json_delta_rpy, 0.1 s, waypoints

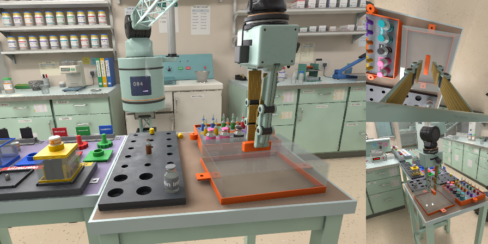R 1066 359 114, 0 -1 -100, 100 6 0, 34. Base. Camera 1572 137 306, -96 8 -29, 9 100 -3

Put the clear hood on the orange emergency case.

{"arm": {"position": {"x": 0.0, "y": -0.1, "z": -14.8}, "rotation": {"roll": 0.1, "pitch": -0.3, "yaw": -0.5}}, "base": {"forward": -0.1, "left": -0.1, "turn_left": 0.0}}
